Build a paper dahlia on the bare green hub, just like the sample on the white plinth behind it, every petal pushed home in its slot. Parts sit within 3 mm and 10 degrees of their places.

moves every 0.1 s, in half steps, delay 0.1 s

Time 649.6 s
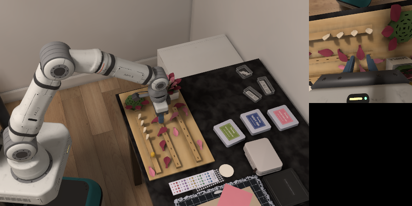C549 R495804492502600501474499596036e416697468

R500510500
hold
hold
R500498500500500500497
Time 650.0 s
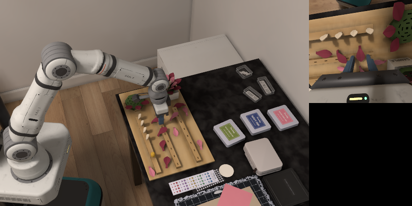C549 R495805492502600501473499596036e417697468

hold
R500500500500500500497
R500500500500500500497
R500500500500500500497
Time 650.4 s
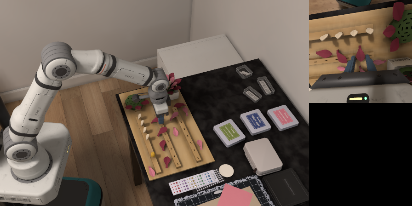C549 R495805492502600501473499596030e417697468

R500500500500500500497
R500500500500500500497
hold
R500500500500500500497
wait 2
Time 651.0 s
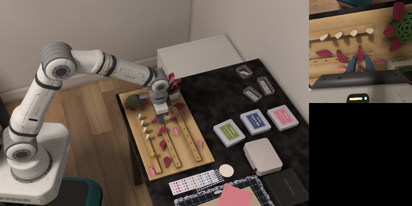C549 R495805492502600501473499596026e417697468

R500500500500500500497
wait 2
R498482503501500498500
R495460508500500496500
R485436524503498492500
R477424544504498486500
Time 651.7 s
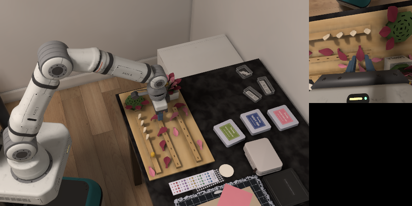C549 R493797495505600502473499596026e412694467

R464436569508496476500
R451458592509496470500
R446488601510496469500
R450514598511496467500
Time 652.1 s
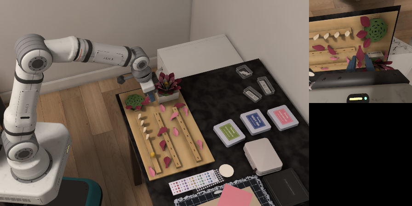C549 R484788513525596508470500595026e396688468

R465540575510496473500
R483552546507496481500
R505542515504498490500
R517520492
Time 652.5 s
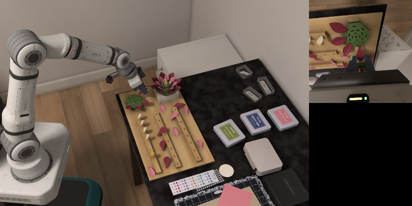C549 R480796524539591513468500595026e394688471

R513506487
hold
hold
hold
hold
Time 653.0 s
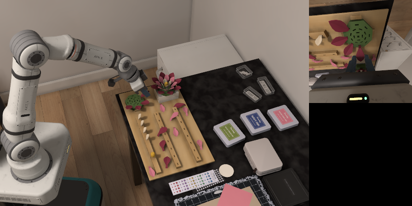C549 R482797523539591514468500595026e396689472

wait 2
R502502501495500497500
R502502501490500496500
R502502501
R500502500498500499500
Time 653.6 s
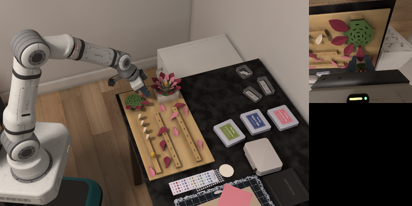C549 R482798523541591510468504595026e396689473

R500504500
R500504500
R500504500
R500504500
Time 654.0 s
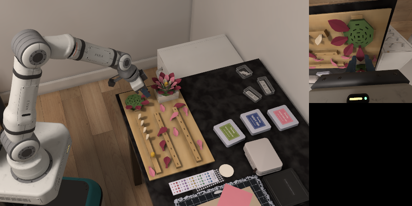C549 R482799523541591510468504595026e397689473

R500504500
hold
hold
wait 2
R500504500
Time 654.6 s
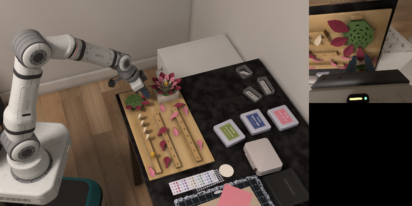C549 R482799523541591510468504595026e397689474

R500508500
R500510500498500499500
R500508500
hold
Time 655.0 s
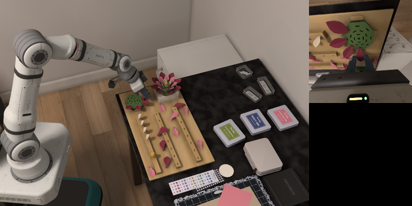C549 R482801523541591509468505595026e398690474

R500502500500502500504
hold
hold
hold
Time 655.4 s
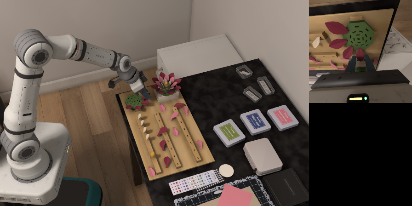C549 R482801523541591509469505595030e398690475

hold
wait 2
R496482495499498502500
R497468486498496503506
R510470457493490512500
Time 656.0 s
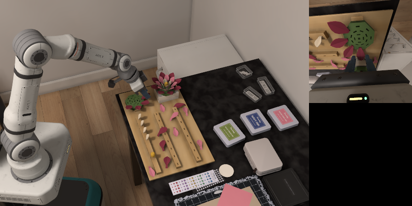C549 R481798521540591509467506594030e396689473

R531484425486482522500
R544494403484476530500
R547496395483472534500
R548498393483470534500
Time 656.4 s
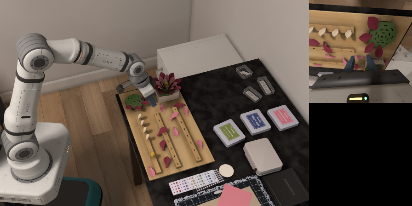C549 R488796505523597504454507588036e400690469

R548498393486470534500
R542500406488474530500
R534506422492478524500
R520516453494486513500
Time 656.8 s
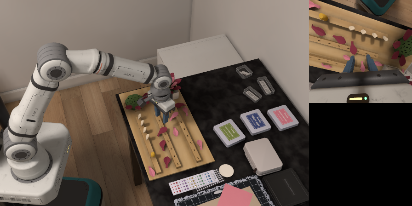C549 R498796484499600498435501576036e415695465

R508522479497494505500
R500516496
hold
hold
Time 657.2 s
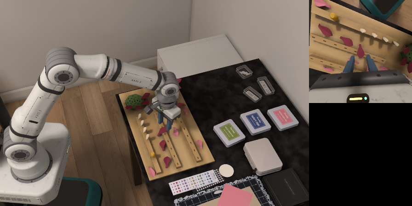C549 R500799479495600497432499573036e420699464

hold
hold
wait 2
R500512500506502494500
R499522502512502489500
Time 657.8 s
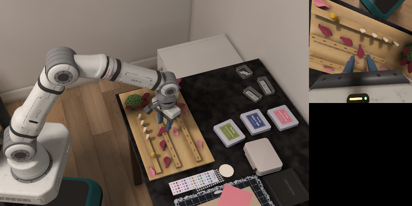C549 R500800480497600498432499574036e420698463

R500522500508500491500
R500518500
R502516501
R500510500
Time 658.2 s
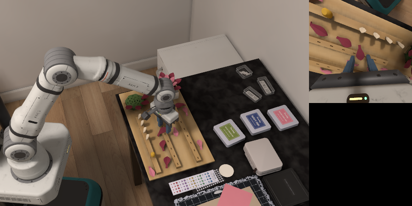C549 R500805480501600502432499574036e420698463

R500504500
hold
R500500500500500500497
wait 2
R500500500500500500497
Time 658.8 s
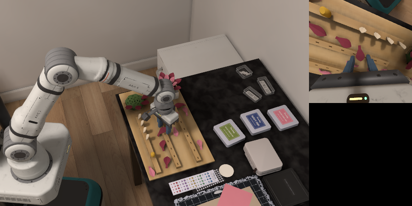C549 R499805480501600502432499574033e420698463

R500500500500500500497
hold
R500498500500500500497
hold
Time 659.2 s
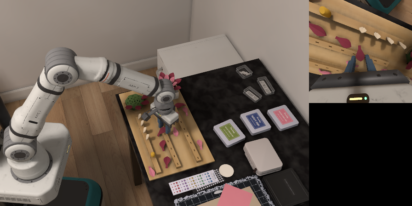C549 R499805480501600502432499574027e420698463

R500500500500500500497
hold
R500500500500500500497
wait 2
R499484502
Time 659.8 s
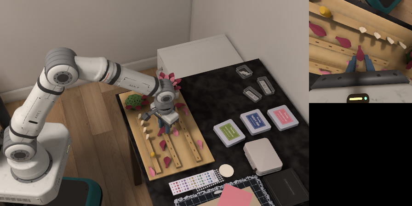C549 R500805480501600502432499574026e420698463

R496466507503498499500
R486446522507496497500
R480434539510492495500
R470432559514488492500
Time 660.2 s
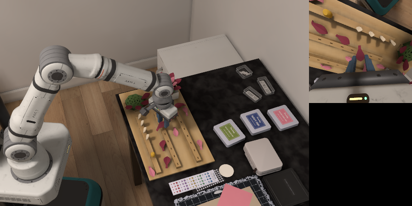C549 R497795484503600506430497571026e414694463

R463440574518484490500
R457458587520482487500
R452476595524480484500
R450492598524480484500
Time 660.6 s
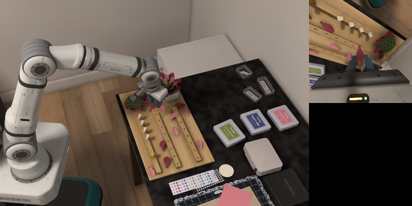C549 R488785503511597522421495561026e401689463

R453504598524480484500
R454518596523480482500
R455528590521482482500
R464538572517486485500
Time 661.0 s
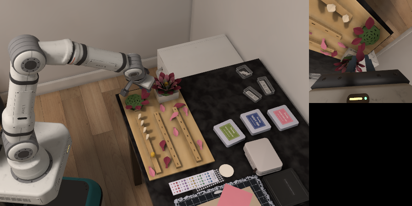C549 R478788523519590539412497548026e395687466

R474544552514490490500
R486540529
R495530511504498498500
R499516502
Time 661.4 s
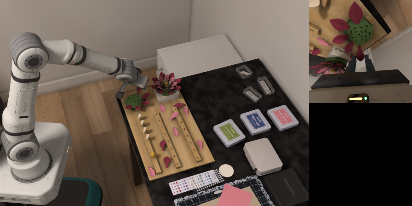C549 R475796531521587545410499544026e396688468

hold
hold
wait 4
R499504502498502499500
R499506502497502498500
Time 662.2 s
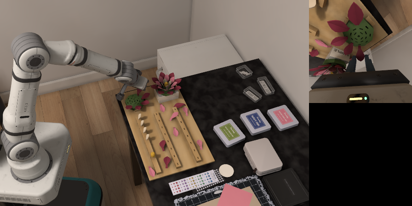C549 R475797530522587545410499544026e397688469

R499506502
R500506500
R500506500
R500504500
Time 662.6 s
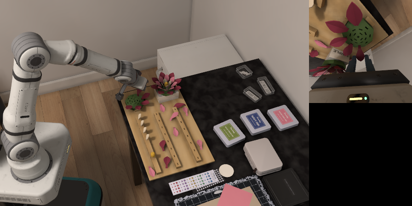C549 R475798531523587544411501545026e398689469

R500502500
hold
hold
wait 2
R500504500
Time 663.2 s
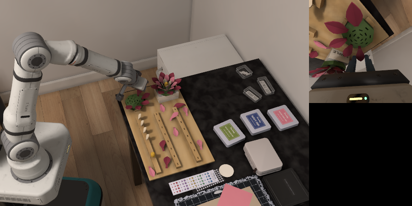C549 R475799531523587544411501545026e398689470

R500510500
R500512500497500501500
R498508499
hold
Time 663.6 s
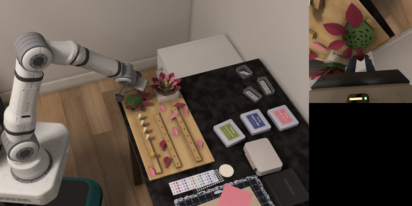C549 R475801531522588543411501545026e399689470

R500500500500500500504
R500500500
hold
hold
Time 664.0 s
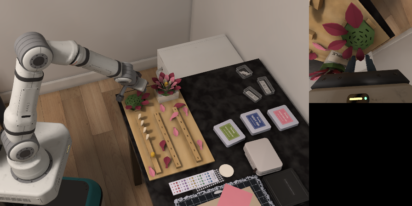C549 R475801531522588543411501545030e399689470

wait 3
R499484494
R499470483498500499497
R505460458493496496500
R515462434487490494497
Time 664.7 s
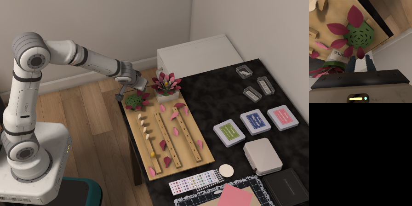C549 R474798529523588542411502545028e397688469

R524468413482486491497
R529478400478484491497
R531488394476482490497
R533494391476482490497
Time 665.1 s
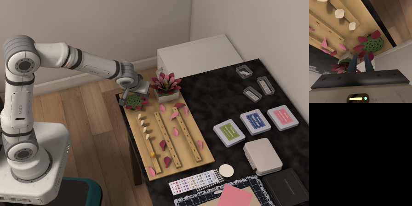C549 R480791509524591532407513533021e392686461

R533498391475482491497
R533502391475482491497
R532506393475482491497
R532510393474482493500
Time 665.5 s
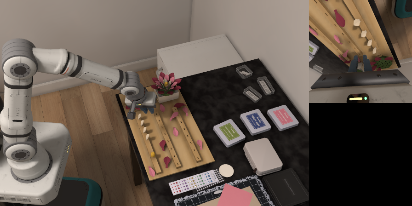C549 R487791485527594520404524517015e393686457

R531518394474484493500
R531524399475484494500
R527530415479486496500
R523534434483488497500
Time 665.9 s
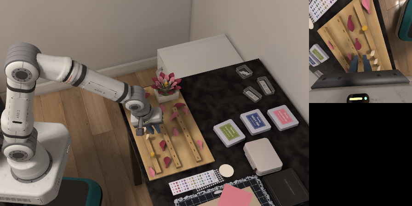C549 R492794466529595508404529502015e397687454

R516532463489494498500
R508528484496498500500
R505516496
hold
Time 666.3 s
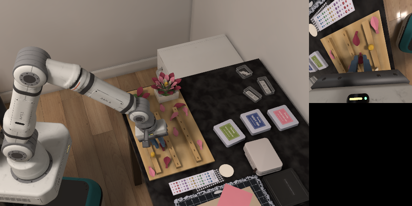C549 R496801456530595502405530494015e403689453

hold
hold
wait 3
R504512500
R509522501
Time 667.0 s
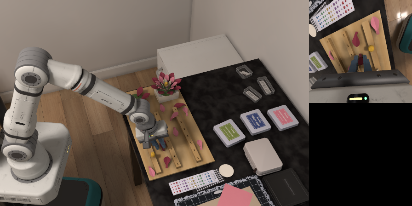C549 R496801456530595502405530494015e403689453

R509522501
R504518500
R504514500
R504510500
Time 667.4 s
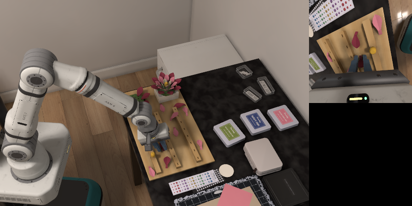C549 R497806456530595502405530494015e407691453

R502504501
hold
R500500500500500500497
R500500500500500500496
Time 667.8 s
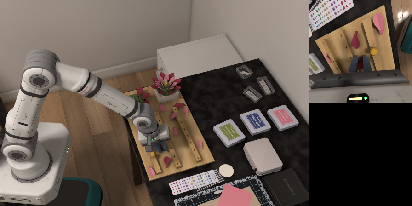C549 R498807456530595502405530494015e408691453

hold
hold
R498500499500500500497
hold
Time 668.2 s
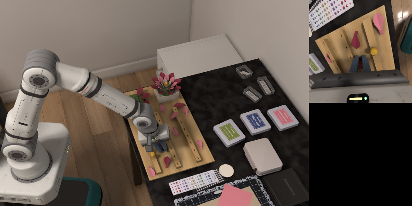C549 R498807456530595502405530494008e408691453

R500500500
hold
hold
R500500500500500500496
hold
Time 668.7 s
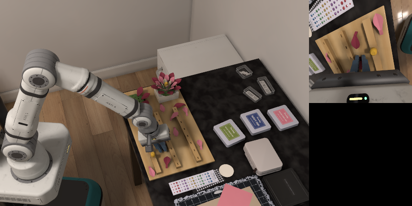C549 R498807456530595502405530494008e408691453

hold
R502486501499498502508
R506472501497494508500
R524462508494482517500
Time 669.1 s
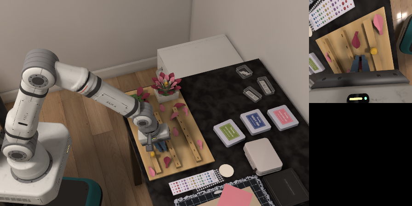C549 R498804457528596502404528491007e407691453

R544464513490472527500
R559480518490466534500
R564498519491462537500
R558520517493466533500
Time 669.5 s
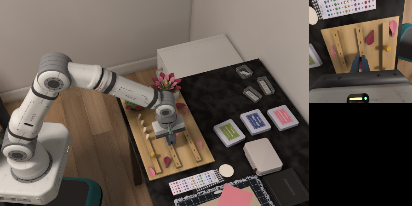C549 R510800460504600499406503467007e423700455

R544534516497474527500
R525534509499484516500
R512526503500492507500
R502512501
